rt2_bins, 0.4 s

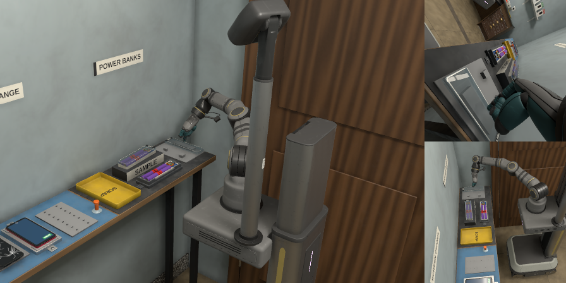R 520 -283 47, 34 0 -94, 3 100 1, 0, tips 18 37 68, 15 40 104, 5 36 62. Base. Camera -626 1266 953, 49 -76 -43, -83 -56 5

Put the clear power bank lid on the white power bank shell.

0 128 128 128 128 128 128 255 128 128 128 128 128 128 128 128 128 128 128 128
